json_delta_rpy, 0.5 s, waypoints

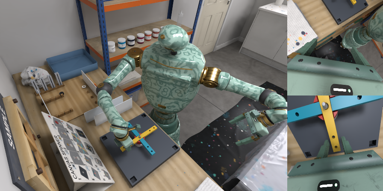R 546 -75 91, -15 8 -99, 47 88 0, 40. L 361 411 274, 15 -54 -83, -96 -27 1, 110. Base. Camera 977 171 934, -68 -26 -68, -39 92 4

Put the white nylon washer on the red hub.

{"right": {"position": {"x": -1.0, "y": -0.8, "z": 9.0}, "rotation": {"roll": 0.0, "pitch": 0.0, "yaw": -0.2}, "grip": 0.42}}
